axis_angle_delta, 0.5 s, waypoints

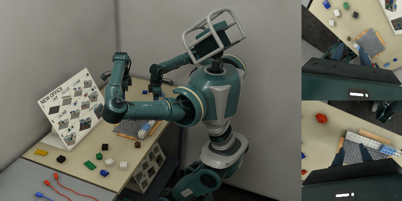R 399 -54 107, 0 0 -100, -71 70 0, 46. L 364 265 296, 1 0 -100, 73 -68 1, 46. Base. Camera -547 1231 1103, 52 -68 -52, -79 -61 1

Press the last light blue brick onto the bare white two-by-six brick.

right position: 0.0 0.0 0.0; rotation: -1.00 -0.06 0.06 0.1
left position: 0.0 0.0 0.0; rotation: -0.39 -0.92 0.06 0.1
base: 0.3 1.0 -6.1
